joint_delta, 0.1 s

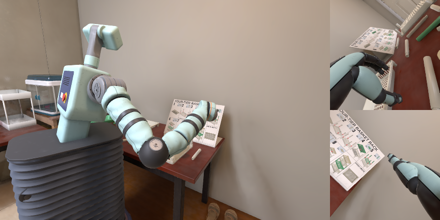R joints 9 58 20 110 87 -52 1, 548 -410 849, 46 16 -87, 82 28 49, 25, tips 47 87 62, 22 120 82, 4 129 86. L joints -6 70 -5 110 -66 30 94, 435 338 695, 34 -23 -91, -56 73 -39, 55, tips 13 -6 105, 20 -73 105, 5 -73 105. Torso joints 132. Base. Camera -140 -850 1109, 63 74 -24, 77 -64 2

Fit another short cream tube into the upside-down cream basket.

R500500500500499500501499t500500500m500499500 L505541499490483542450501t500500500i500500500m500500500 B500500500
